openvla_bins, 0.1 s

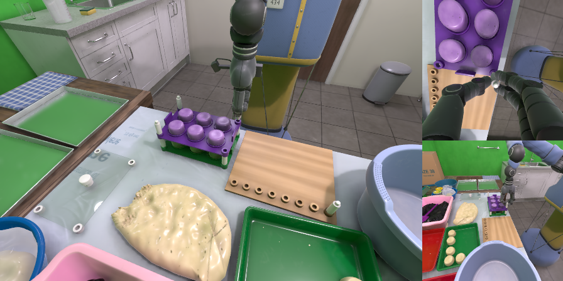R 90 -103 625, 4 64 76, 23 -75 62, 4, tips 0 -13 177, 15 13 178, -15 14 178. Camera 520, -2 -69 -72

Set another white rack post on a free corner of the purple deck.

128 129 130 128 128 128 0 128 128 128 128 128 128 128 128 128
